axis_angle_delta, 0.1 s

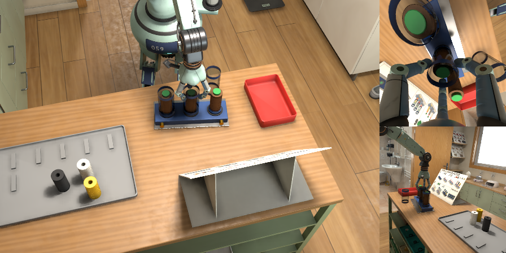R 477 174 142, 0 0 -100, -72 70 0, 51, tips 0 -33 146, 29 17 146, -29 16 146. Base. Camera 1392 249 1276, -56 -5 -83, -10 99 1

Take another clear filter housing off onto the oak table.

position: 0.0 0.0 0.1; rotation: 0.00 0.00 1.00 29.5; gripper: 3.6; thumb: 0.0 2.6 -1.0; index: -3.1 -1.9 -1.6; middle: 3.0 -1.6 -1.5
